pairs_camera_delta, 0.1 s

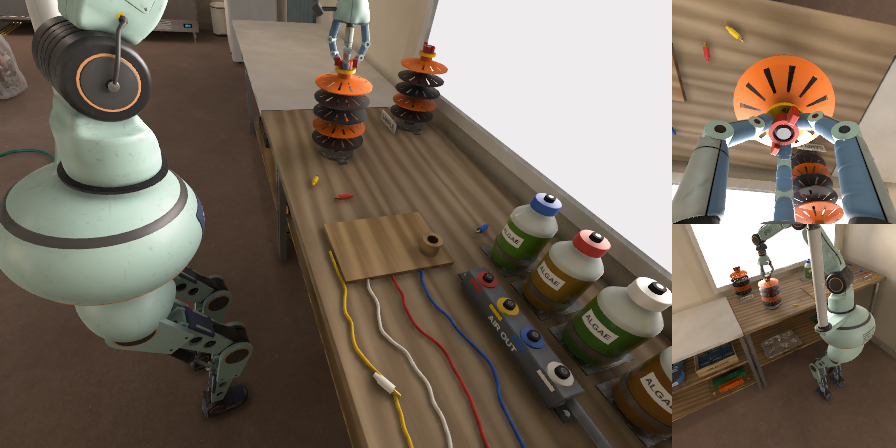R 27 -421 847, -10 73 67, 7 -67 74, 28, tips 0 -22 146, 19 11 145, -19 11 146. Base. Camera 1324, 10 -73 -67

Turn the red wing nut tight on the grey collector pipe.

rotation rx=-1.4 ry=+9.9 rz=+9.1 grip=-15 thumb thumb_x=+0 thumb_y=+15 thumb_z=-7 index index_x=-18 index_y=-9 index_z=-9 middle middle_x=+16 middle_y=-14 middle_z=-10 | base forward=+0 left=+0 turn_left=+0.0
